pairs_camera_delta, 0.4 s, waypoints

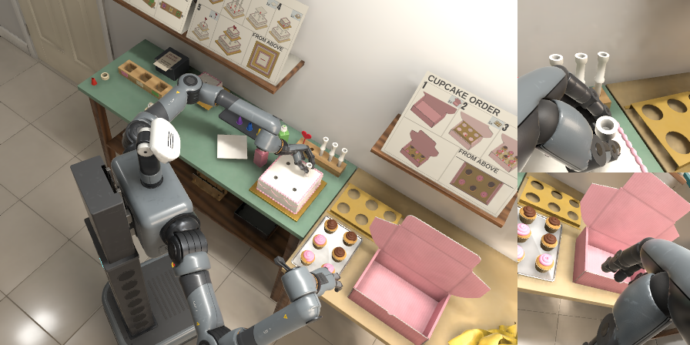R 161 338 1400, -10 58 81, 86 -36 36, 96, tips 17 -13 122, 29 106 123, 6 107 125, -18 107 121. L 195 -19 1887, 46 82 34, -67 58 -46, 11, tips 17 -32 123, 25 -59 124, 6 -60 124, -14 -42 57. Base. Camera 1632, 10 -58 -81

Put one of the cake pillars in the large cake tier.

R: position x=+0 y=+0 z=+0 | L: position x=-1 y=+1 z=+0 rotation rx=+0.1 ry=+0.0 rz=-0.1 grip=+6 thumb thumb_x=+0 thumb_y=+3 thumb_z=+0 index index_x=+0 index_y=-3 index_z=+0 middle middle_x=+0 middle_y=-4 middle_z=+0 ring ring_x=+0 ring_y=+1 ring_z=+0 | base forward=+0 left=+0 turn_left=+0.0
